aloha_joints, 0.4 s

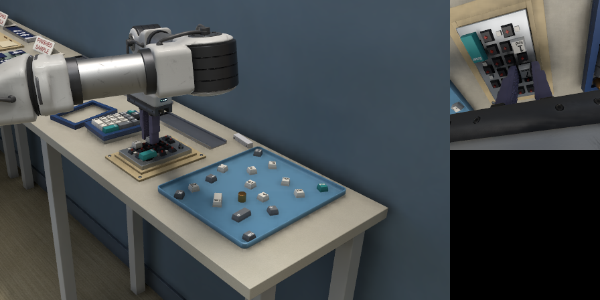R joints 16 94 -99 107 -89 80 -103, 631 288 44, 0 0 -100, -23 97 0, 21. Torso joints 627. Base. Camera 225 -798 593, 43 78 -45, 88 -47 3
[0.282, 1.642, -1.727, 1.860, -1.547, 1.400, -1.800, 0.19, 0.627, 0.000, 0.000, 0.000]

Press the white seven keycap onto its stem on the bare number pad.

[0.302, 1.658, -1.710, 1.868, -1.528, 1.412, -1.813, 0.19, 0.627, 0.000, 0.000, 0.000]
